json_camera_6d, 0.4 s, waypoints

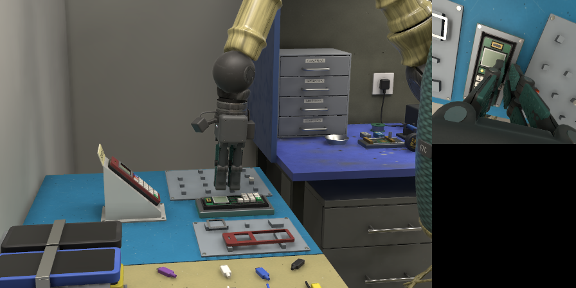R 24 77 1269, -6 97 24, -15 -25 96, 11. Camera 440, 0 -97 -25
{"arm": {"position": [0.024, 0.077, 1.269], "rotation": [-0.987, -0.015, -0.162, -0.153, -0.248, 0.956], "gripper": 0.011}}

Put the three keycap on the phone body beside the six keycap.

{"arm": {"position": [0.027, 0.085, 1.261], "rotation": [-0.988, -0.017, -0.154, -0.145, -0.248, 0.958], "gripper": 0.006}}
